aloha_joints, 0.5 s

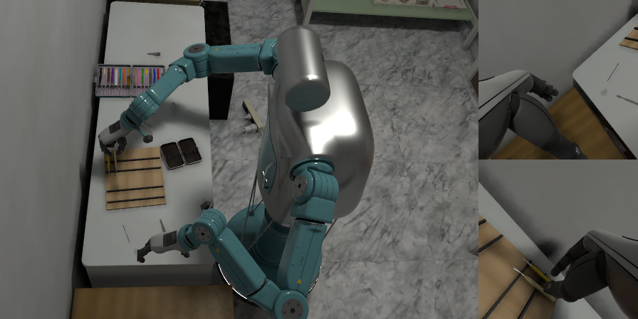R joints 76 21 -72 83 38 -72 52, 627 -78 247, 0 0 -100, 99 14 0, 4, tips 15 33 125, 16 60 125, 6 44 74. L joints 34 60 -12 131 51 -91 40, 465 322 334, 0 0 -100, -100 0 0, 96, tips 15 12 123, 21 -106 124, 4 -106 125. Torso joints 256. Base. Camera 471 874 1598, -15 -56 -82, -99 9 13
[0.589, 1.052, -0.213, 2.281, 0.892, -1.581, 0.701, 1.00, 0.015, 0.012, 0.123, 0.021, -0.106, 0.124, 0.004, -0.106, 0.125, 1.326, 0.375, -1.248, 1.448, 0.672, -1.252, 0.905, 0.04, 0.015, 0.033, 0.125, 0.016, 0.060, 0.125, 0.006, 0.044, 0.074, 0.256, 0.000, 0.000, 0.000]

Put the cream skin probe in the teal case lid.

[0.587, 1.053, -0.212, 2.281, 0.892, -1.580, 0.701, 1.00, 0.015, 0.012, 0.123, 0.021, -0.106, 0.124, 0.004, -0.106, 0.125, 1.236, 0.401, -1.208, 1.435, 0.679, -1.121, 0.935, 0.04, 0.015, 0.033, 0.125, 0.015, 0.060, 0.125, 0.006, 0.044, 0.074, 0.256, 0.000, 0.000, 0.000]
